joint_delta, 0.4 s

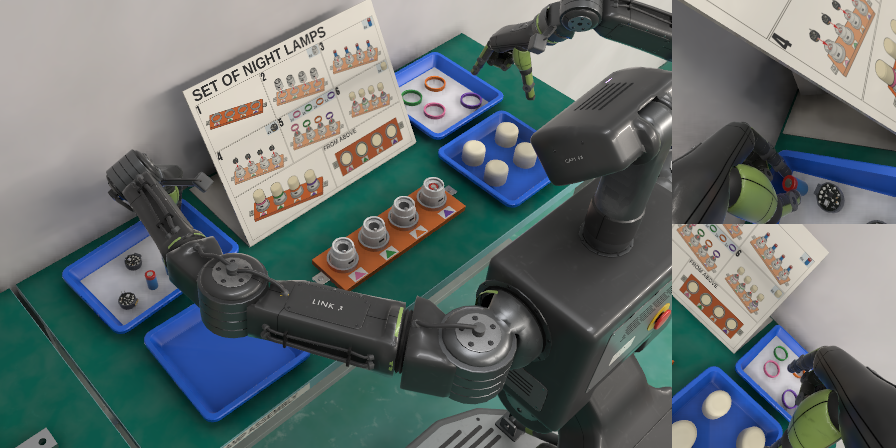R joints 104 78 -80 120 84 -78 34, 432 -308 171, -1 0 -100, 98 18 -1, 72, tips 15 -12 123, 15 106 124, 6 43 74, -10 40 66, -21 39 60. L joints 91 36 -96 45 119 -58 -43, 665 281 41, -1 0 -100, -72 70 0, 6, tips 15 -30 125, 15 -60 126, 6 -44 74, -10 -40 66, -21 -39 59. Torso joints 289. Base. Camera -256 712 1106, 50 -44 -75, -66 -75 0

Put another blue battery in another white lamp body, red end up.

R501500501500501498500499t500500500i500500500m500500500r500500500l500499500 L564529477559506470538494t501487496i502512496m500500495r500500495l501499496 B500500500
